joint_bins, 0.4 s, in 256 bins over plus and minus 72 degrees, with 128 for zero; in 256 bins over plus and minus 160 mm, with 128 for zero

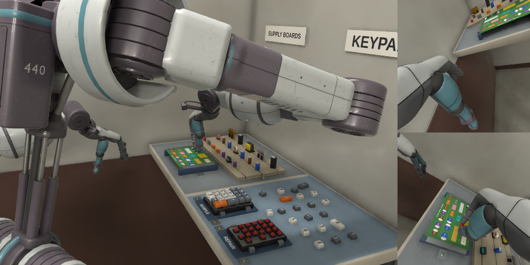R joints 82 41 -89 119 46 -54 39, 567 31 82, 1 1 -100, 66 75 1, 0, tips 21 43 153, 24 71 155, 9 54 80. L joints -14 37 6 135 20 -65 22, 425 338 -13, 5 2 -100, -100 2 -5, 119, tips 21 14 152, 30 -130 154, 6 -130 154. Torso joints 533. Base. Camera -410 -621 528, 79 52 -32, 56 -83 2

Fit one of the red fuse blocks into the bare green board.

124 113 127 122 118 122 137 1 128 128 128 128 128 128 128 129 128 128 128 128 128 128 128 128 255 128 128 128 128 128 128 128 128 128 129 128 128 128
